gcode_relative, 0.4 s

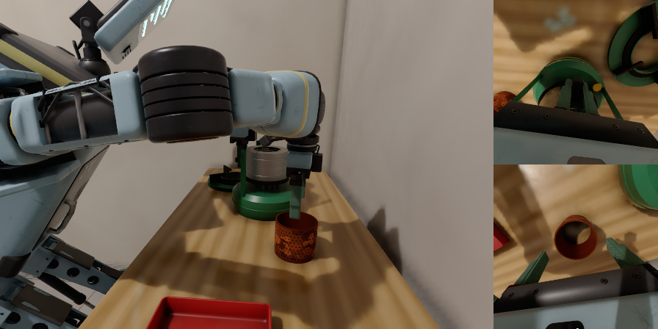R 590 -256 127, 0 -1 -100, 52 85 -1, 110. L 535 50 142, 0 0 -100, 52 86 0, 16. Base. Camera 334 -757 361, 25 93 -26, 97 -26 1

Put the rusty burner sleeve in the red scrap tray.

T1 G91 G1 X-0.4 Y0.2 Z-44.4
T2 G91 G1 X-0.2 Y0.1 Z3.3 A0.1 B0.2 C0.0 S41.8
